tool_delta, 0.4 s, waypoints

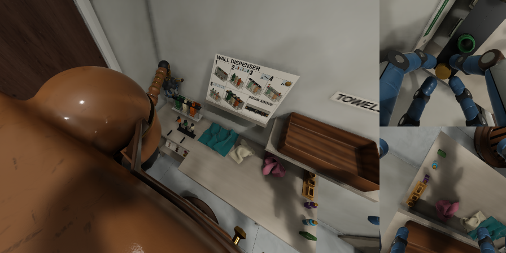R 641 477 -79, 0 100 0, -70 0 71, 195, tips 0 -110 179, 109 0 179, 0 109 179, -109 0 179. L -154 746 919, 10 98 15, 73 3 -69, 35, tips 0 28 179, 27 0 179, 0 -27 179, -27 1 179. Base. Head 45 53. Camera 945, 0 80 60, 100 0 0

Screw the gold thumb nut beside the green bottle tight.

R500500500 L500499501500498499492t500494500i495500500m500505500r506499500 B500500500
